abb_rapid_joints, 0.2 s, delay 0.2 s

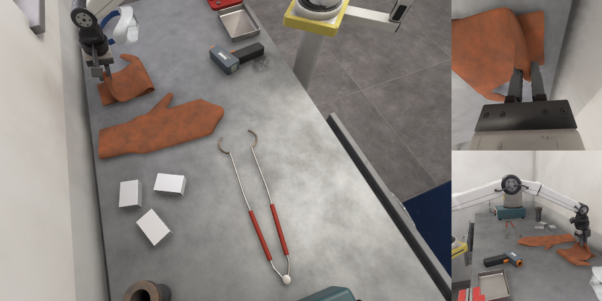R joints 49 66 49 3 52 -100, 552 -502 218, 18 -15 -97, 74 -64 24, 12. Camera 866 87 753, -38 -25 -89, -43 90 -7
MoveAbsJ [49.3,65.6,48.9,2.6,52.0,-99.8], vmax, fine, tool0;
g_MoveTo 11.9;

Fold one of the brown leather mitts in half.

MoveAbsJ [48.9,72.1,39.0,2.4,55.3,-99.2], vmax, fine, tool0;
g_MoveTo 62.3;
